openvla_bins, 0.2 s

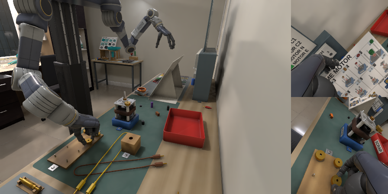R -222 166 566, -2 92 39, 60 -30 74, 8, tips 16 31 124, 15 63 125, 6 45 62, -10 43 55, -22 42 51. L 129 -352 1020, -2 92 39, -81 -24 53, 96, tips 15 12 123, 21 -106 124, 4 -106 125, -13 -107 122, -28 -104 102. Base. Camera 1202, 2 -92 -39

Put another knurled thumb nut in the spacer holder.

127 129 129 128 128 128 0 128 128 128 128 128 128 128 128 128 128 128 128 128 128 128 128 128 128 128 128 128 255 128 128 128 128 128 128 128 128 128 128 128 128 128 128 128 128 128 128
